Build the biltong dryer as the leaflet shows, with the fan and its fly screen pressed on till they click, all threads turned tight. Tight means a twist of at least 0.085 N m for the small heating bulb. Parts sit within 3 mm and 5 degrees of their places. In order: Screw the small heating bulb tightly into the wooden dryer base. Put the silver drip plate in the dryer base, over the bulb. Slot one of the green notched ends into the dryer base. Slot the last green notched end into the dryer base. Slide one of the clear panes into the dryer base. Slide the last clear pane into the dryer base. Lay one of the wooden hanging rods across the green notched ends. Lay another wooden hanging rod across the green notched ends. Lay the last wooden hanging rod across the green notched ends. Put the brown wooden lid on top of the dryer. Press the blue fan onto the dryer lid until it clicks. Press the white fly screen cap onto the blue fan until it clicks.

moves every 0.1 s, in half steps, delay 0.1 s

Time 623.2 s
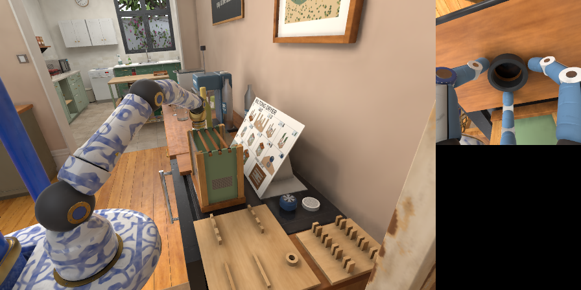C526 R474626481500600499587500450061t500462647i534520646m466519647e448537410

Rt500502500i496497500m505498500
Rt500500499i496497500m504497500
Ri501500500m504497500
Ri501500500m504497500
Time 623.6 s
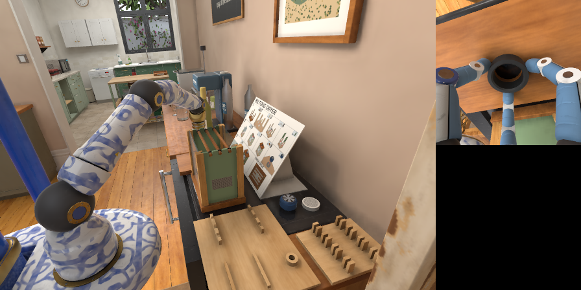C526 R474627481500600499587500450054t500464647i530518647m470517647e448537410

Rm504498500
Rt500499500m504498500
Rm504498500
Rm502499500
Rt500510498i487493496m512493495
Rt500521494i475486490m524486488
Rt500527489i467481482m532482480
hold
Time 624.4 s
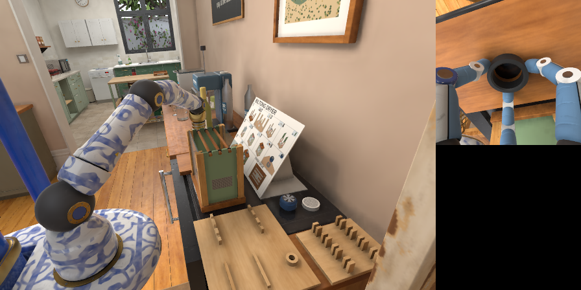C526 R474627481500600499587500450048t500466646i529517646m475514646e448537410

R500500500m531482481
R500490500t500525490
R500474500
R496458500500498500500
R492444502500494500500
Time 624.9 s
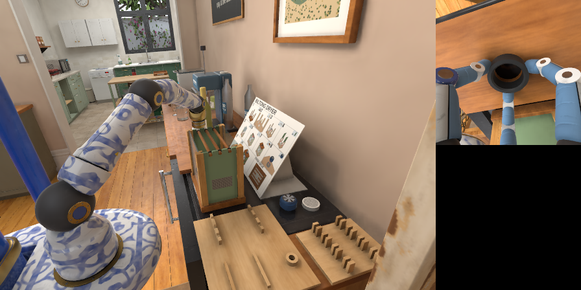C526 R474624481500600500587500450047t500466646i529517646m476514646e448536410

R481428505500484500500
R471416506497476501500
R464408506496470502500
R462404505496466502500
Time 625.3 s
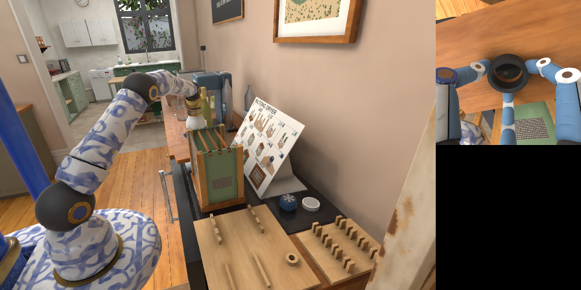C526 R470609482500600499592500460047t500466646i529517646m476514646e445531408

R464402502496464502500
R463402499496464502500
R468404495496464502500
R476408490498464503500
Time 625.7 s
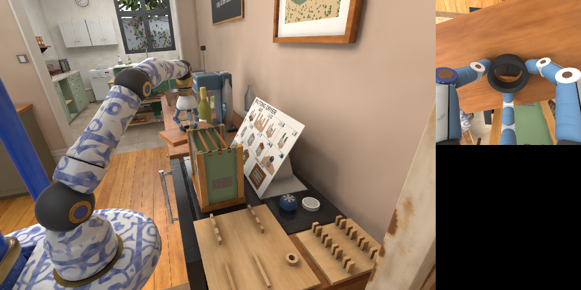C526 R462588483499600496599500485047t500466646i529517646m476514646e441528407

R484414479498462503500
R493422468498462503500
R505432456499464502500
R521444445501464503500
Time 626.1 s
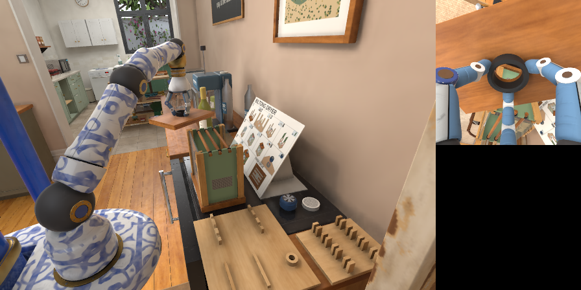C526 R458569479498600494599503514047t500466646i529517646m476514646e439526407

R537458429502464501500
R548472419502464501500e519446421
R550484416502464501500
R553494418503462502500
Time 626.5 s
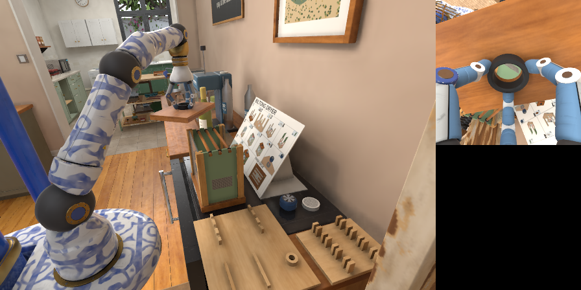C526 R465559465499600495592503540047t500466646i529517646m476514646e441516393

R554500420502462501500
R554504420502464501500
R554506420503464499500
R554510420501464498500
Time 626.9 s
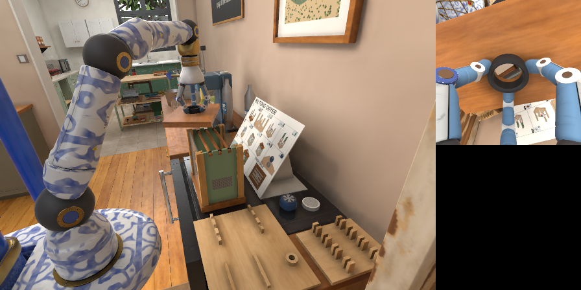C526 R477559448498600497577503564047t500466646i529517646m476514646e442508377

R550520427501466498500
R545532436501466498500
R534536450501474498500
R523534465499482497500
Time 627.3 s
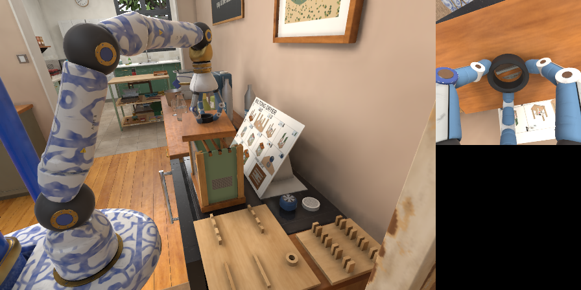C526 R488563432500600499557501582047t500466646i529517646m476514646e441504367

R512520484498490499500
R503506495
R500500500500500500500
Rm531483482
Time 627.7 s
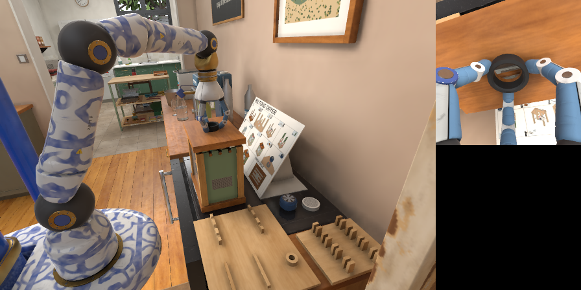C526 R491568427500600499550501587047t500466646i529517646m476514646e441503365

hold
hold
R499512502
R499524502502500501500
R499528502
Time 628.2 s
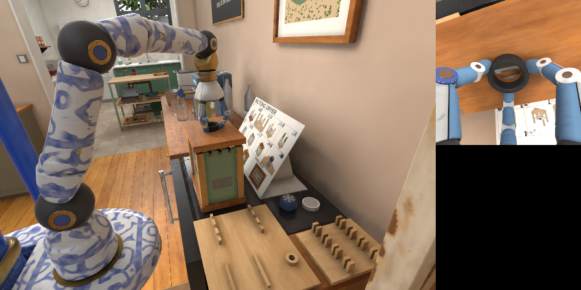C526 R491569427501600499550501587047t500466646i529517646m476514646e441503365

R500524500
R500516500
hold
hold
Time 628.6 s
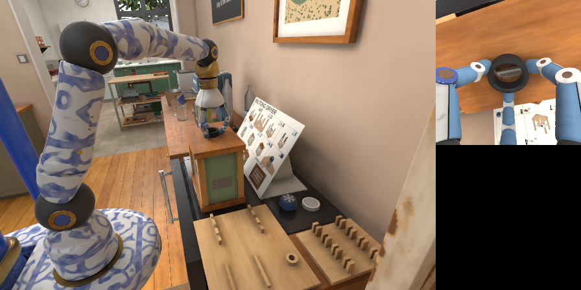C526 R491573428500600499550501587047t500466646i529517646m476514646e441503365

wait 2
Rt500513496i483490494m517491493
Rt500499500i499500500m501500500
Ri501500500m499500500
Rt500499500i501501500m499501500
Rt500499500i501501500m499501500
Rt500498500i502501500m498501500
Rt500491500i507504500m488507500
Ri509505500m486508500
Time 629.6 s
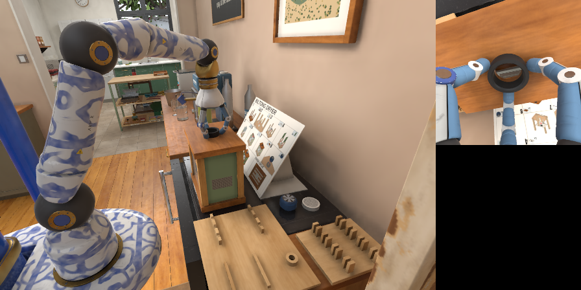C526 R491573428500600499550500587054t500463646i532518646m473516646e441503365

Rt500495500i509505500m487507500
Ri503502501m491505500
R500496500m494503500
R500478500i499499500m499500500
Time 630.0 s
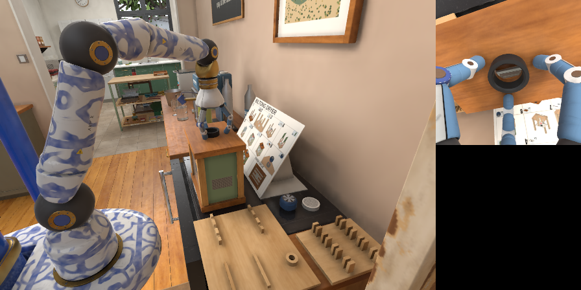C526 R491573428500600499550500587076t500456646i540523647m458524646e441503365

R505460499501498498500t500500501i498499500m503498501
R527458493504492498500m505497501
R556466487506488497500m504498500
R581476480509484493500
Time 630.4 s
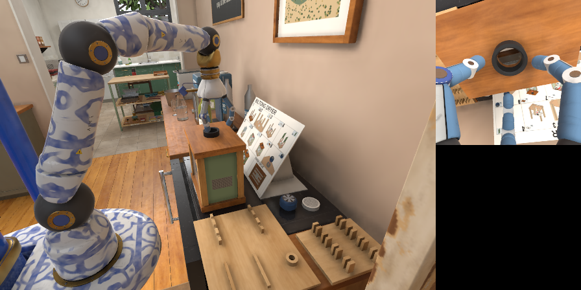C526 R496565427501600502547498589073t500456647i538522647m461523647e441503365

R595486472511480490500
R598504463510478487500
R597524457506478485500
R586542456503480483500
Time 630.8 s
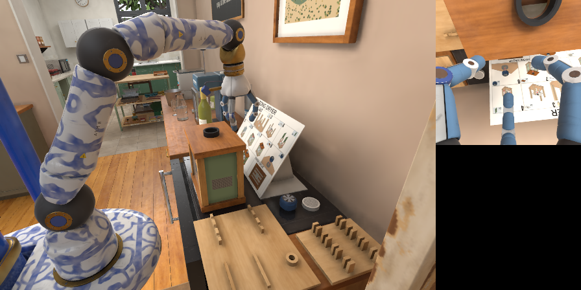C526 R516563421507599509532489594072t500456647i538522647m462522646e449506363

R579556452501482482500
R572566449499482481500
R566572451498482480500
R556578452497482482500
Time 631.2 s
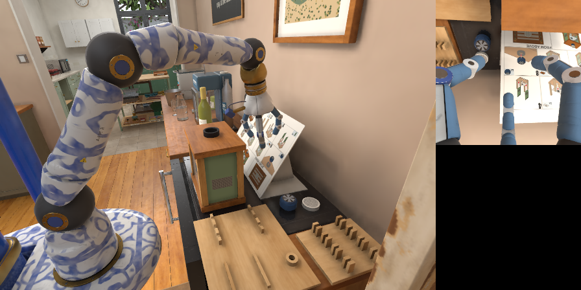C526 R534575411518598512517485598072t500456647i538522647m462522646e455509359

R550586451497482482500
R535594456496482479500
R525600461496480479500
R520600470496480479500
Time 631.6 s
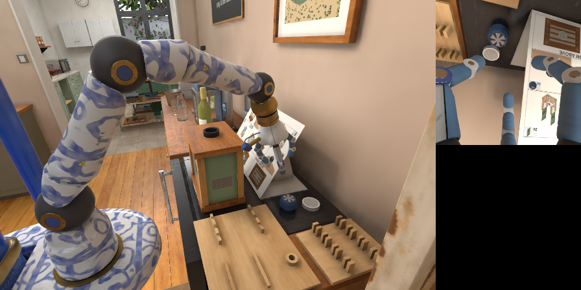C526 R544594401529595513501487599072t500456647i538522647m462522646e458510355

R519596476495482481500
R512576484495486485500
R506556490497490489500
R500530496499494495500
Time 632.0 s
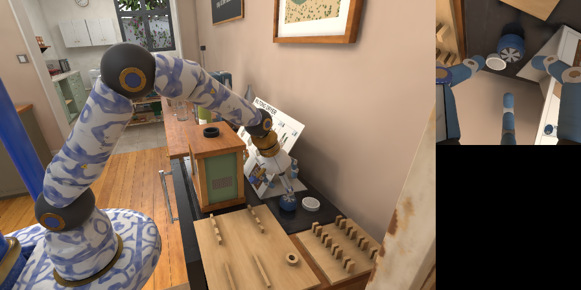C526 R548611396539591514487491599072t500456647i538522647m462522646e462513354

R498510499
hold
hold
hold
R503508502497500505500
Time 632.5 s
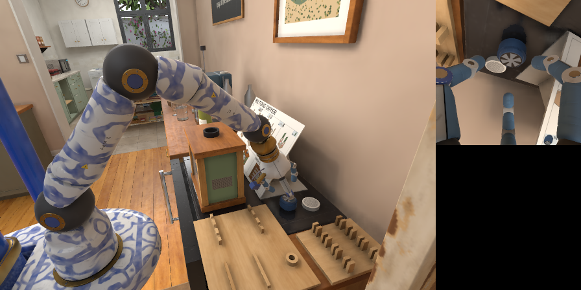C526 R548613396540591514485491598072t500456647i538522647m462522646e463514354

R507512504494500515500
R512516507491500523500
R512518507491500527500
R512520507490500529500
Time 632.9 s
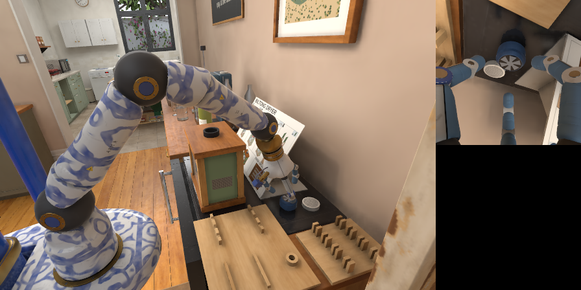C526 R549615397531595510486494599072t500456647i538522647m462522646e468518355

R512520507490500529500
R512520507491500527500
R510520506493500524500t500503500i498498500m502499500
R507528504494500518500t500505500i496497500m504497500
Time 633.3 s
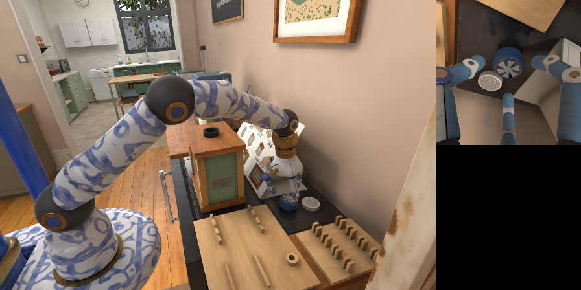C526 R551619398510599503486498599072t500456647i538522647m462522646e479530359

R505536503496500511500t500505500i496497500
R502540501t500506500i495497500m504498500
R500538500t500506500i495498500m504498500
R500522500t500506500i495498500m504498500
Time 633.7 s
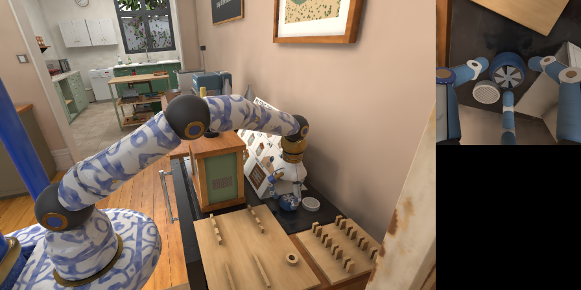C526 R552626399500600500486500599062t500461647i534519647m466520647e484539362

Rt500506500i495497500m504498500
Rt500506500i495497500m504498500
Rt500508497i490494497m509494497
Rt500524490i471483485m530482486
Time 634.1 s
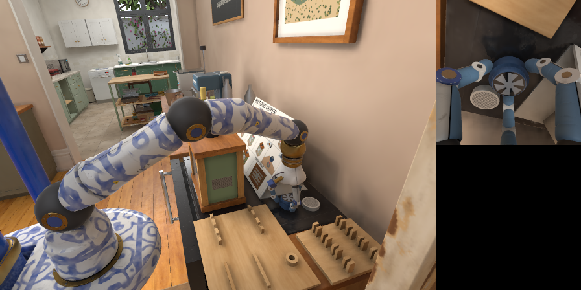C526 R552628399500600500486500599053t500467647i530518647m469518647e485540362

Rt500537479i456474467m544474468
Rt500541475i453472461m548472462
Rt500540476m547473463
hold
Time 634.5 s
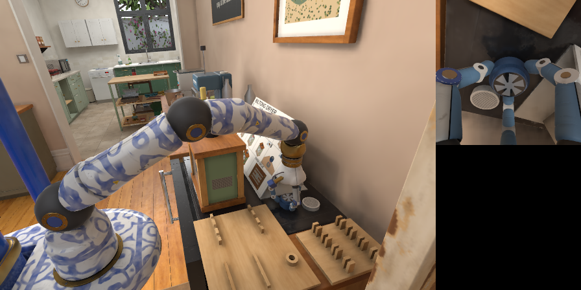C526 R552628399500600500486500599048t500470646i528517646m471517646e485540362

hold
R500488500t500538477
R498474499
R496458500
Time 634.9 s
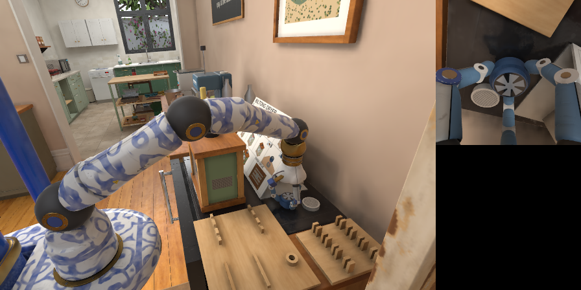C526 R552626399500600500486500599048t500471645i528517646m471517646e484539362

R494444499502502501500
R483426497504506500500
R473412495507508500500
R462404501509508501500
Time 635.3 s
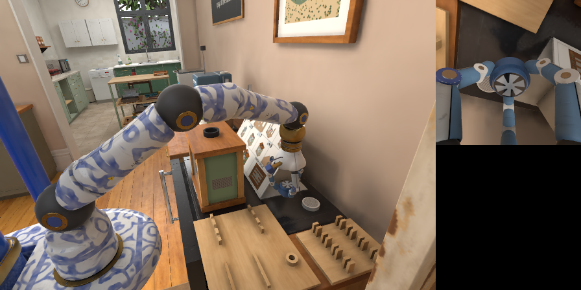C526 R549612398501600502489498599048t500471645i528517646m471517646e481533360

R460402509508506502500
R460402521505506503500
R459406530503504502500
R455408536502502501500
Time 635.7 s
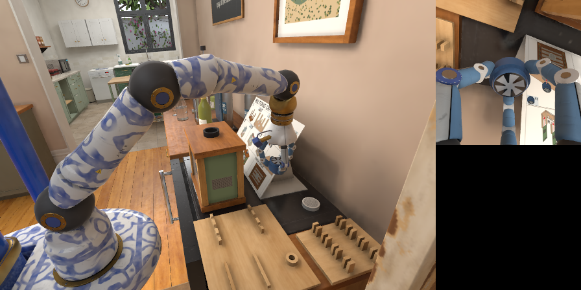C526 R541591401500600507494493600048t500471645i528517646m471517646e471521357

R452412542
R445418546
R439426548499498502500
R429436546497496501500
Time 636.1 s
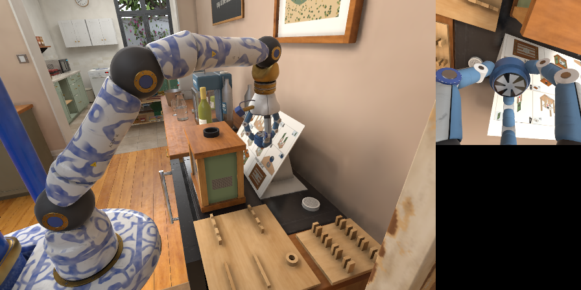C526 R532574409501600508495492600048t500471645i528517646m471517646e463515360

R418448545496494500500
R406464542496494500500e450470503
R402480537496494500500
R402496533495494501500
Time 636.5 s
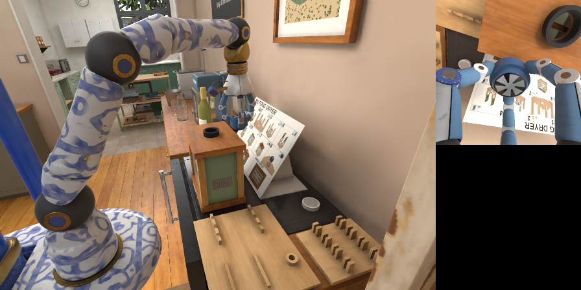C526 R514562419501600505491495600048t500471645i528517646m471517646e453508362

R405508532495494501500
R425514525
R446514517497496501500
R473510507
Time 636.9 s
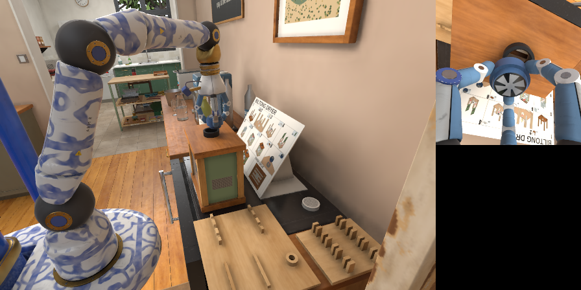C526 R493563426502600501488499599048t500471645i528517646m471517646e442503362

R492506502
R500502500
hold
hold
R500514504501500503500
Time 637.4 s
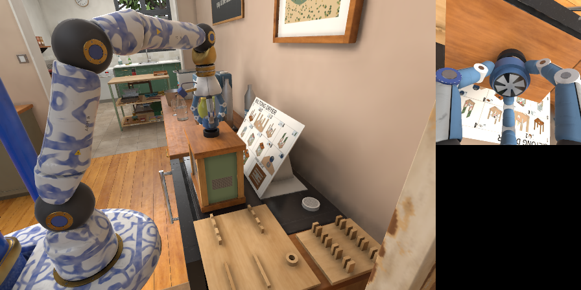C526 R491564426501600500486500599048t500471645i528517646m471517646e440503362

R500526507t500538478i453472461m547474463
R500532504
R499530502
R500528500
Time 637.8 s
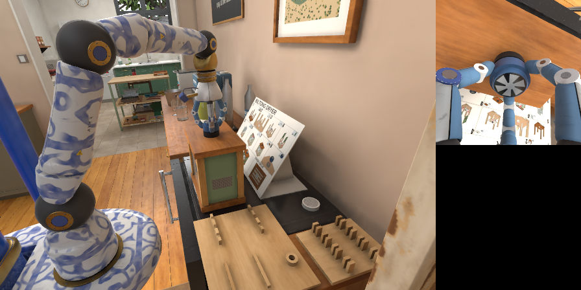C526 R491569427500600501486499599048t500471645i528517646m471518645e441503363

R500532500
R500534500t500538477i454472463m546472465
hold
R502524501
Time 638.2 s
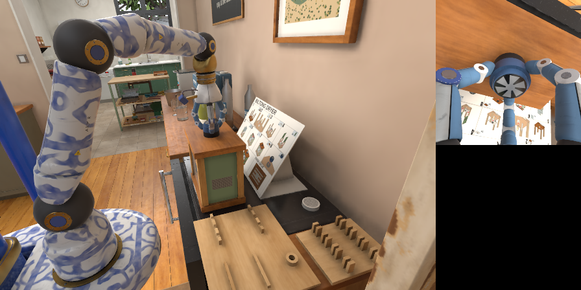C526 R491569427501600501486499599048t500471645i528518645m471518645e441503363

R502514501
R500504500
R500496500
R500496500
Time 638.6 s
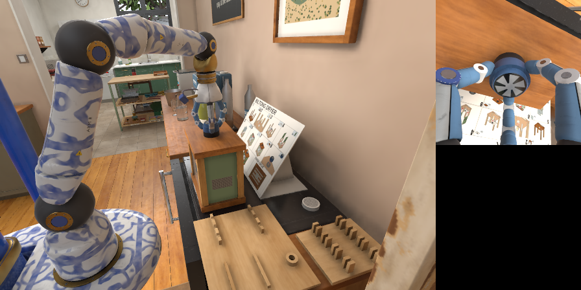C526 R491569427500600501486499599048t500471645i528517646m471517645e441503363

hold
hold
R500502500t500521491i473483486m527484487
Rt500501500i499500500m501500500
R500502500t500499500i500501500m500501500
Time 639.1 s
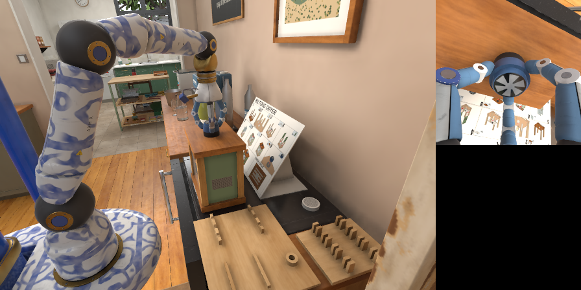C526 R491569427500600501486499599048t500470645i528517646m471517646e441503363

Rt500499500i500501500m499501500
Rt500499500i501500500m499500500
Rt500499500i501501500m499501500
Rt500490500i507504500m493504500
Rt500488500i508504500m493504500
Rt500492500i506502500m495502500
